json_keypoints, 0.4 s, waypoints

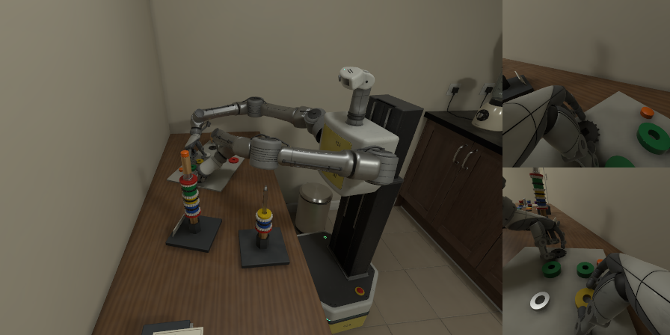R 675 -386 22, -31 38 -87, 77 63 0, 22, tips 15 24 123, 17 77 124, 7 48 69, -11 45 61. L 688 -214 22, 32 -39 -87, -77 -63 0, 27, tips 15 -20 123, 17 -79 124, 7 -48 69, -11 -45 61. Base. Camera 691 834 710, -21 -83 -52, -97 23 2
{"right": {"points": [712.3, -432.5, 126.2, 658.5, -399.6, 22.1, 690.7, -373.2, 22.1], "thumb": [15.3, 24.5, 122.7], "index": [17.2, 76.9, 123.7], "middle": [6.9, 47.6, 69.2], "ring": [-10.9, 45.4, 60.7]}, "left": {"points": [649.7, -167.9, 125.9, 669.4, -229.3, 22.0, 705.7, -199.7, 22.0], "thumb": [14.7, -20.5, 122.7], "index": [16.7, -79.3, 123.8], "middle": [6.8, -47.8, 68.6], "ring": [-10.8, -45.4, 61.0]}, "base": [0.0, 0.0, 0.000]}

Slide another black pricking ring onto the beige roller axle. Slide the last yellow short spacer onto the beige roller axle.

{"right": {"points": [711.8, -432.0, 153.0, 663.9, -394.3, 48.8, 684.4, -377.5, 48.8], "thumb": [15.4, 31.5, 120.5], "index": [18.4, 69.1, 120.9], "middle": [6.9, 48.6, 68.0], "ring": [-10.9, 45.6, 60.4]}, "left": {"points": [650.7, -168.2, 152.6, 675.8, -224.8, 48.6, 700.8, -204.8, 48.7], "thumb": [15.7, -34.4, 119.1], "index": [18.8, -65.2, 119.1], "middle": [6.8, -48.5, 68.4], "ring": [-10.8, -47.1, 60.2]}, "base": [0.1, -0.1, 0.000]}
